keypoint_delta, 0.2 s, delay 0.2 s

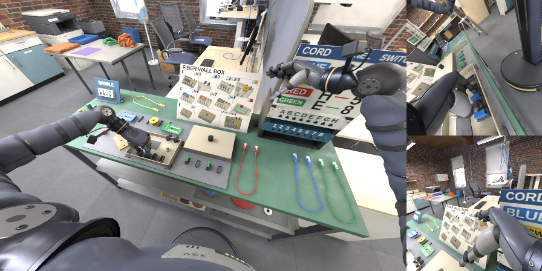R 225 229 422, -71 65 27, 9 -30 95, 96, tips 15 -12 123, 21 106 124, 4 106 125, -13 107 122, -28 104 102. L -269 528 349, 6 100 -3, -96 6 27, 11, tips 15 -28 125, 15 -65 126, 7 -43 67, -10 -40 61, -22 -40 55. Base. Camera 562, 0 76 65, 100 0 0

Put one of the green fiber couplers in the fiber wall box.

L503485499505500500496500502t500499500i500500500m499500506r500500503l501501505 B500500500
